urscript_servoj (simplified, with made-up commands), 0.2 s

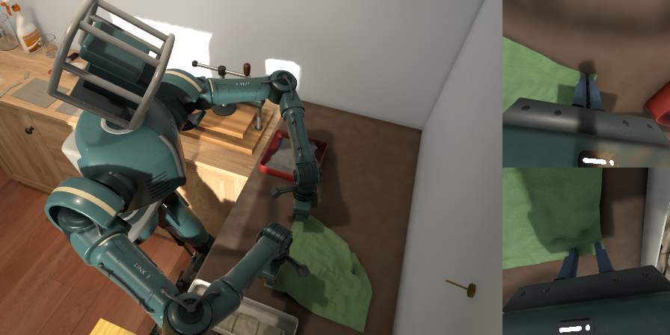R joints 84 24 -102 97 -97 76 79, 435 -65 14, -1 0 -100, -8 -100 0, 31. L joints 86 37 -104 98 83 -75 72, 458 156 14, 1 1 -100, -15 99 1, 3. Torso joints 395. Base. Camera 529 -540 1017, -21 63 -75, 95 33 1
right: servoj([1.4684, 0.4252, -1.7877, 1.6923, -1.6915, 1.3257, 1.3747])
right: rq_move(183)
left: servoj([1.4953, 0.6472, -1.8173, 1.7185, 1.4549, -1.3005, 1.2517])
left: rq_move(248)
set_torso([0.395])
set_base([0.000, 0.000, 0.0000])

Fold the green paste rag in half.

right: servoj([1.4634, 0.4257, -1.7914, 1.6897, -1.6944, 1.3208, 1.3730])
left: servoj([1.4896, 0.6450, -1.8210, 1.7115, 1.4535, -1.2975, 1.2475])
left: rq_move(242)
set_base([0.000, 0.000, 0.0001])
